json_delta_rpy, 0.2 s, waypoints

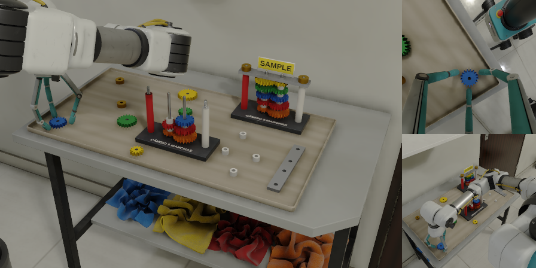R 403 108 18, 0 0 -100, -50 86 0, 57, tips 0 -35 199, 30 18 199, -30 17 199. Base. Camera -379 -822 739, 71 43 -55, 52 -85 0

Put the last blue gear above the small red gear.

{"arm": {"position": {"x": -0.2, "y": 0.3, "z": -0.2}, "grip": 0.29, "thumb": {"thumb_x": 0.0, "thumb_y": 4.0, "thumb_z": 0.0}, "index": {"index_x": -3.0, "index_y": -1.6, "index_z": 0.0}, "middle": {"middle_x": 3.0, "middle_y": -1.5, "middle_z": 0.0}}, "base": {"forward": 0.0, "left": 0.1, "turn_left": 0.0}}
